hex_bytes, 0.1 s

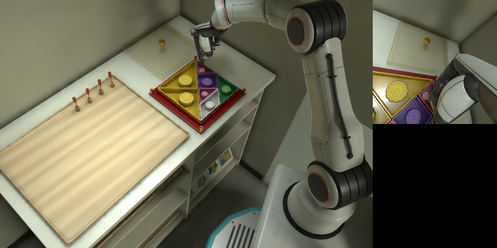R 107 961 999, 6 98 -19, -37 20 91, 0, tips 34 64 118, 24 70 177, 9 62 107, -14 56 99, -32 56 88. Base. Camera 1044, 4 81 58, 100 -4 0

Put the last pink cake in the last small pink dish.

8007ED79A7CF80481BFFF7FB7F77F3800800800800800800800800800800800800800800800
